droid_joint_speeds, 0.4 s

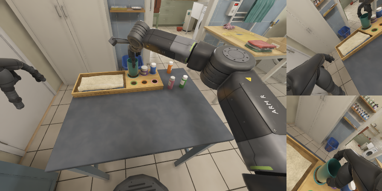R joints 109 13 -93 62 -115 63 -129, 725 -44 126, 12 0 -99, 99 7 12, 57, tips 15 9 124, 24 82 125, 6 82 125, -10 42 56, -22 42 51. L joints 92 68 -47 122 77 -99 48, 457 300 202, 0 0 -100, -100 0 0, 96, tips 15 12 123, 23 -105 124, 6 -106 126, -10 -40 66, -21 -39 60. Torso joints 170. Base. Head -9 37. Camera 171 -12 448, 66 -12 -74, -15 -99 3

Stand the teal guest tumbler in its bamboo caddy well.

[-0.01, 0.00, 0.00, 0.00, -0.01, -0.01, 0.01, 0.56, 0.003, 0.000, 0.000, 0.002, 0.001, -0.001, 0.000, 0.000, 0.000, 0.000, 0.000, 0.000, 0.000, 0.000, 0.000, 0.00, 0.00, 0.00, 0.00, 0.00, 0.00, 0.00, 0.00, 0.000, 0.000, 0.000, 0.000, 0.000, 0.000, 0.000, 0.000, 0.000, 0.000, 0.000, 0.000, 0.000, 0.000, 0.000, 0.000, 0.000, 0.000, 0.000, 0.00, 0.00]
